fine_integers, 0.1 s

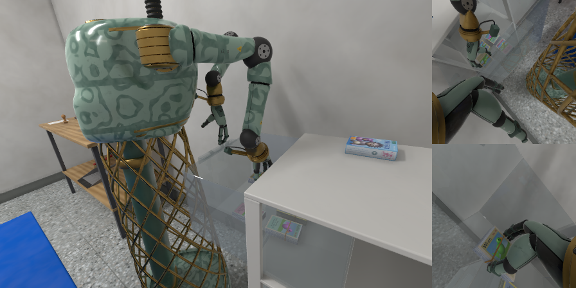R 331 -88 81, 0 0 -100, 71 71 0, 53, tips 12 7 104, 18 72 105, 3 72 105. L 185 62 207, -40 41 -82, -58 58 57, 81, tips 13 10 103, 18 -89 104, 3 -89 105. Camera 139 -664 446, 7 93 -36, 99 -11 -9
33126,-8802,8056,-12038,-29008,0,5274,1194,654,10442,1798,7161,10518,335,7214,10516,18482,6218,20745,10720,-25878,-8149,8060,1268,1033,10331,1783,-8900,10427,347,-8949,10526

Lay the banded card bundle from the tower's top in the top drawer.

33148,-8869,4025,-12061,-29022,43,3822,1256,2578,10242,1782,5955,10453,347,6390,10410,18616,6201,20766,10728,-25857,-8156,8060,1268,1026,10333,1784,-8897,10429,347,-8946,10527
